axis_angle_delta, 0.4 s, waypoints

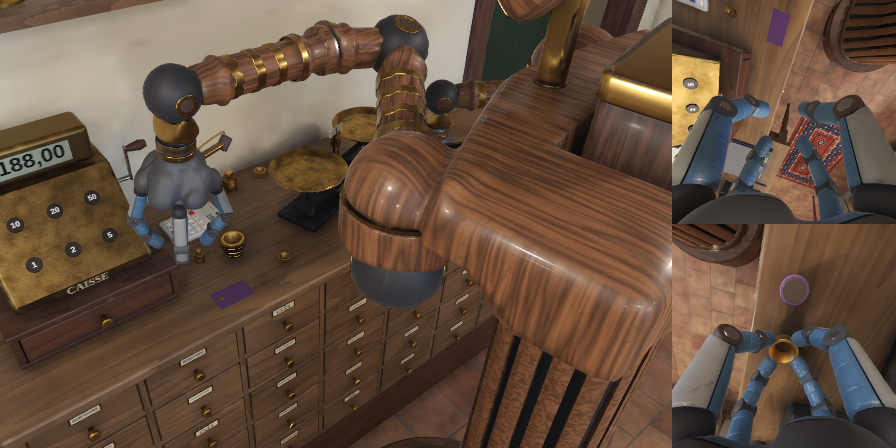R 429 -426 30, -1 1 -100, 76 -64 -1, 37, tips 0 -29 178, 28 0 178, 0 28 178, -29 0 178. L 481 302 298, 12 2 -99, -60 -79 -9, 59, tips 0 40 179, 39 0 179, 0 -39 179, -39 0 178. Base. Camera -232 742 973, 50 -60 -62, -75 -66 2

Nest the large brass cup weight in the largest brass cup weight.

right position: 0.7 2.7 5.9; rotation: 0.01 -1.00 -0.01 2.1; gripper: 2.2; thumb: 0.0 0.6 -0.3; index: -1.0 0.0 -0.4; middle: 0.0 -1.0 -0.4; ring: 1.0 0.0 -0.4
left position: 0.0 0.0 0.0; gripper: 5.9; thumb: 0.0 0.0 0.0; index: 0.0 0.0 0.0; middle: 0.0 0.0 0.0; ring: 0.1 0.0 -0.1
